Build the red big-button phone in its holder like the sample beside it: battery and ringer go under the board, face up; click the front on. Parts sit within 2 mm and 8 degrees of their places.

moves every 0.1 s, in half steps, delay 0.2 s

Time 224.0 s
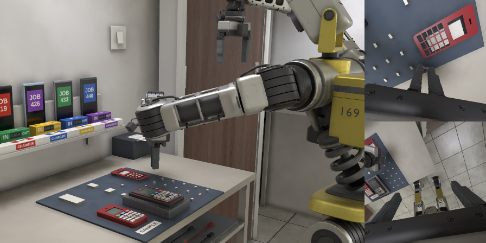C512 R542520595500600500573500568110e611478612 L480604572499600500475500597013e484550501

L523480386499544498500
L523486386499544498500
L522492384499544498500
L524498383499546498500
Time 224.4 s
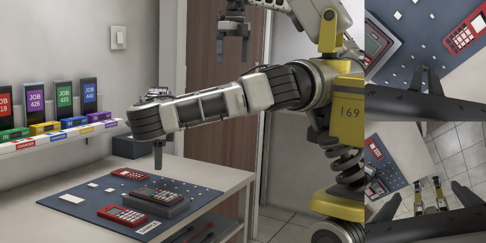C512 R542520595500600500573500569110e611478612 L484598549500600500505500600013e481546480

L523502386500546500500
L523506393500542500500
L519510408497536499500
L514514427497528499500
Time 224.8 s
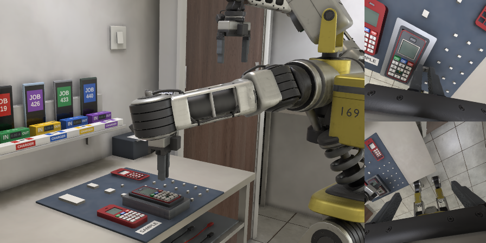C512 R542520595500600500573500569110e611478612 L489598525499600501538499593013e486539455

L509516452499518498500
L507516471500510500500
L502510487500506500500
L500504496
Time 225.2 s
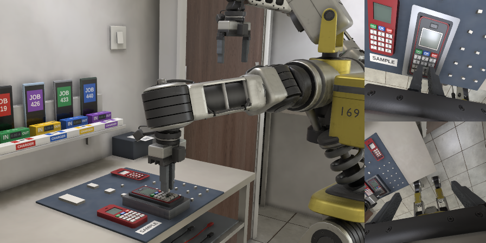C512 R542520595500600500573500568110e611478612 L492601511500600500554500584013e493531441

hold
hold
L502502499
L502506499
L500506500
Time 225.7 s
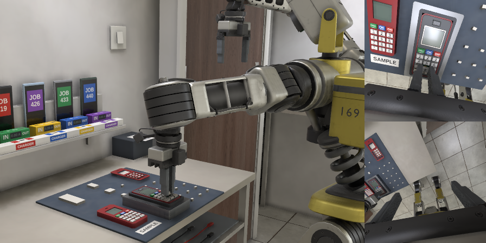C512 R542520595500600500573500568110e611478612 L492602510500600500556500583013e494531440

L499506503
hold
L500504500
hold
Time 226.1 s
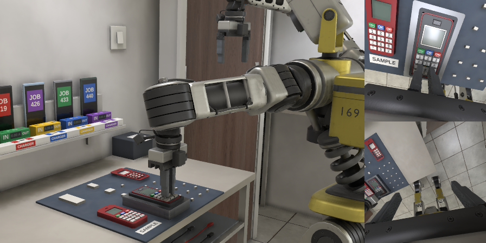C512 R542520595500600500573500569110e611478612 L492603510500600500556500583013e494531440

hold
hold
L500500500500500500504
hold
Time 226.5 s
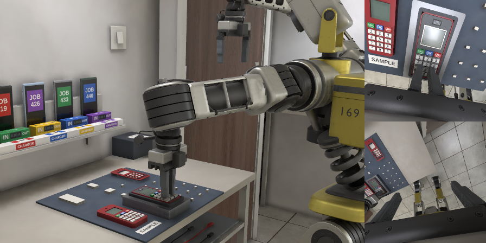C512 R542520595500600500573500569110e611478612 L492603510500600500556500583013e494531440

L500496500
L500490500
L494482510
L484476526
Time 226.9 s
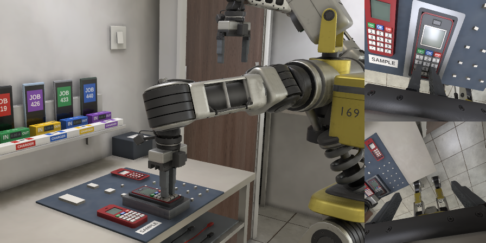C512 R542520595500600500573500569110e611478612 L492603510500600500556500583017e494531440

L476478549500500500540
L466484568500500500540e464530564
L456490584500500500530e460536582
L451494596e461534593
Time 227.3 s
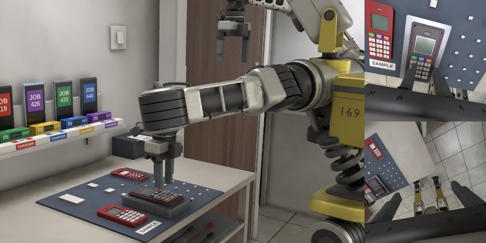C512 R542520595500600500573500568110e611478612 L489598518500600500556500583051e491533444

L449498600
L449500600
L449504600
L447508600
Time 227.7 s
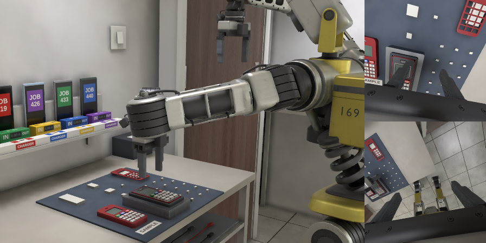C512 R542520595500600500573500568110e611478612 L478597538501600500556500583065e483541463

L447514600
L449522600
L454526588501498502500
L461530572e515502585
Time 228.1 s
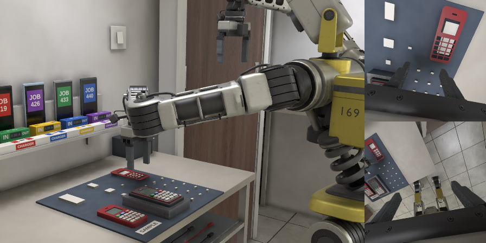C512 R542520595500600500573500568110e611478612 L467599559501600500556500583065e481545486

L473532551e515502562
L484534529
L490526512
L495514503
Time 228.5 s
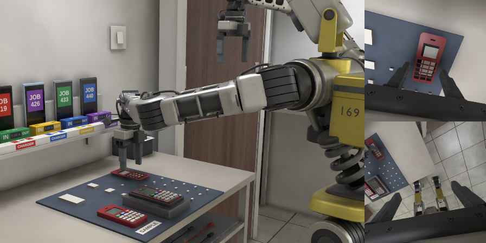C512 R542520595500600500573500569110e611477612 L460606573501600500555500583065e484546505

hold
hold
hold
L504484491500500500460
L510466481500500500460
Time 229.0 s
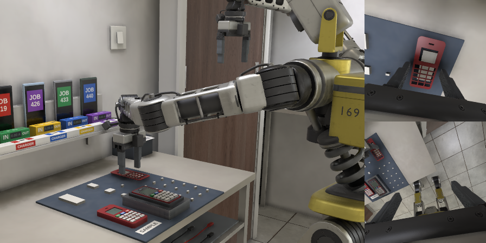C512 R542520595500600500573500569110e611477612 L459608574500600500555500583065e485548507

L520458460500500500476
L531462438
L542468417
L551474403e490488392
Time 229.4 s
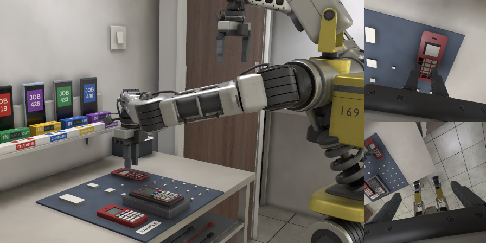C512 R542520595500600500573500568110e611478612 L462602570500600500555500583023e483546501

L554482397e498482388
L557490393
L555494394
L555496394
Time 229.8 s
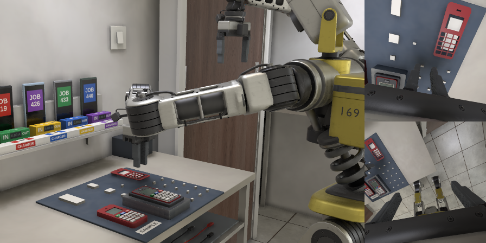C512 R542520595500600500573500568110e611478612 L471597550499600501555500583023e481543478

L555502394
L554506397
L548510411499502498500
L537512429
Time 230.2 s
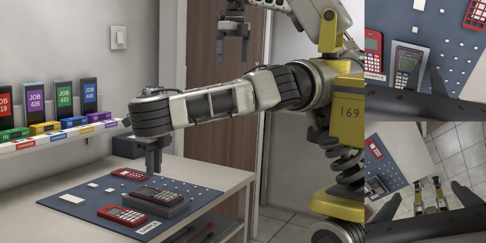C512 R542520595500600500573500569110e611478612 L483596528499600500555500583023e486538455

L526516450
L517518468
L508514485
hold
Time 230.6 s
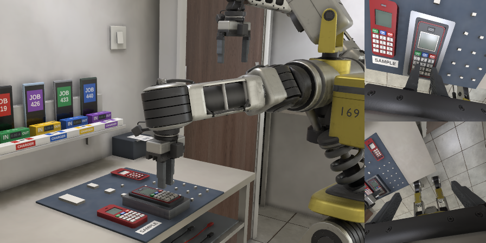C512 R542520595500600500573500568110e611478612 L491598512500600500556500583023e494531441

hold
hold
L493490513500500500540
L485482528500500500540
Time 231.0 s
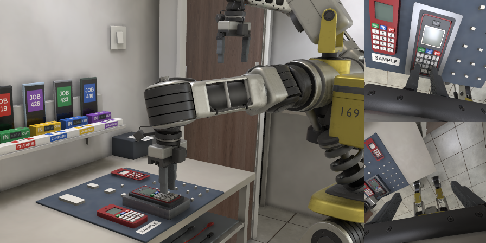C512 R542520595500600500573500568110e611478612 L492600510500600500556500583023e495530439

L474480550500500500540
L466486568500500500512
L455490587e459534581
L449494600
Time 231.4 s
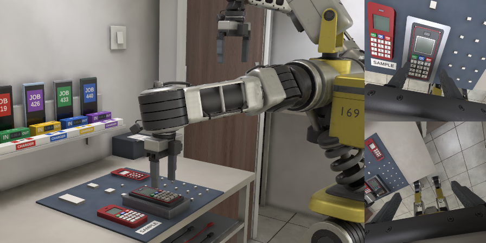C512 R542520595500600500573500568110e611478612 L488597518500600500556500583063e491533444

L445498606
L445504606
L445508606
L445512606501498502500
